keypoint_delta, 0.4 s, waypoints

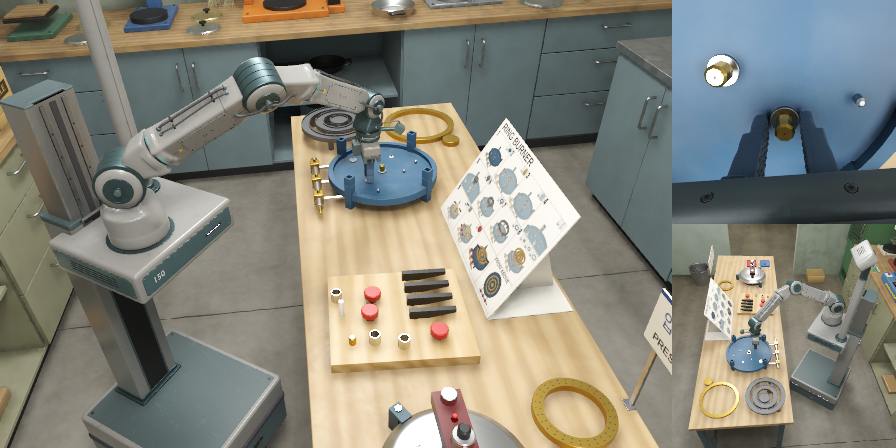R 53 862 1361, 0 100 1, 13 1 -99, 25. Base. Camera 922, -3 60 80, 100 5 0

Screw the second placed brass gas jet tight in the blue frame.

R500499499467501479534500523
